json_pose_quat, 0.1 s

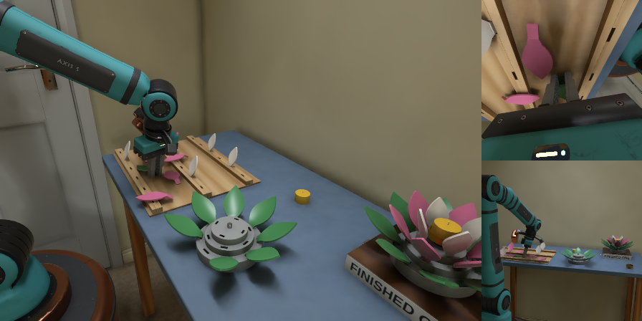R 462 -65 22, -5 25 -97, -98 -21 0, 14. Camera 204 -792 406, 56 71 -42, 79 -61 2
{"arm": {"position": [0.462, -0.065, 0.022], "rotation": [0.083, -0.773, 0.621, 0.101], "gripper": 0.014}}

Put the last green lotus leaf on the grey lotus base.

{"arm": {"position": [0.463, -0.065, 0.029], "gripper": 0.012}}
